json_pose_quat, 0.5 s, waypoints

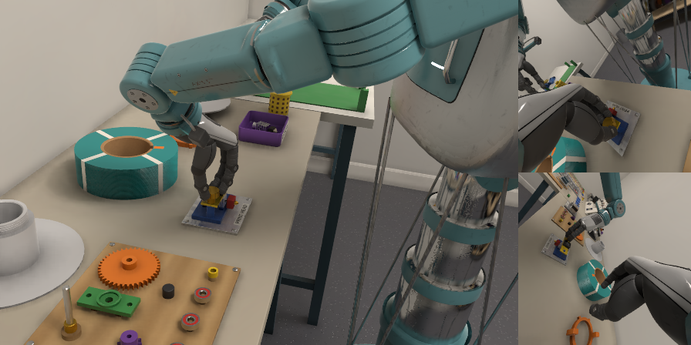R 399 -238 162, 32 0 -95, 66 71 23, 23, tips 15 20 125, 16 73 126, 6 44 74. L 439 21 67, 0 0 -100, 68 74 0, 19, tips 16 -30 124, 21 -63 125, 4 -64 126. Base. Camera 446 686 450, -10 -88 -46, -99 7 9
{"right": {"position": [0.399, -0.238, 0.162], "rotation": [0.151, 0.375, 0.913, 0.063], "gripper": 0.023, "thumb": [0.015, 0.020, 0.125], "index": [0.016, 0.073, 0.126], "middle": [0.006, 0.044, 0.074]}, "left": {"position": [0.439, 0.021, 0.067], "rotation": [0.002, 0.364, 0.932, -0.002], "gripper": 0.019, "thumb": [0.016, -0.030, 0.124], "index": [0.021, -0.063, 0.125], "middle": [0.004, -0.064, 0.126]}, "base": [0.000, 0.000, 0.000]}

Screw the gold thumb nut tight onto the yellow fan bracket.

{"right": {"position": [0.400, -0.239, 0.162], "thumb": [0.016, 0.020, 0.125], "index": [0.015, 0.073, 0.126]}, "left": {"position": [0.440, 0.019, 0.067], "rotation": [0.002, -0.030, 1.000, 0.002], "gripper": 0.024, "thumb": [0.015, -0.028, 0.124], "index": [0.021, -0.067, 0.126], "middle": [0.004, -0.067, 0.126]}}
